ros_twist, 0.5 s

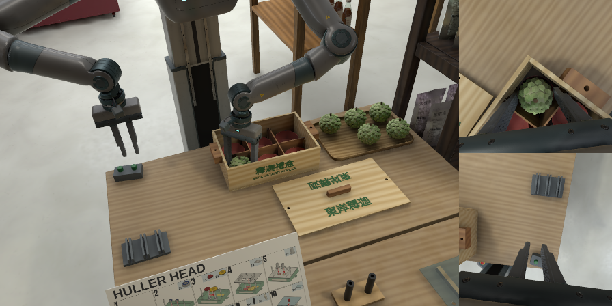R 386 -361 945, 0 1 -100, -10 -100 -1, 26. L 421 -24 775, 9 -10 -99, -77 -63 0, 85. Base. Camera 1349 -341 1692, -72 22 -66, 35 93 -8

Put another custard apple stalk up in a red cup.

right_twist: {linear: {x: 0.000, y: 0.000, z: 0.000}, angular: {x: 0.00, y: 0.00, z: 0.00}}
right_gripper: {position: 0.026}
left_twist: {linear: {x: -0.001, y: 0.026, z: 0.191}, angular: {x: 0.00, y: 0.00, z: 0.00}}
left_gripper: {position: 0.085}
cmd_vel: {linear: {x: 0.000, y: 0.000}, angular: {z: 0.000}}
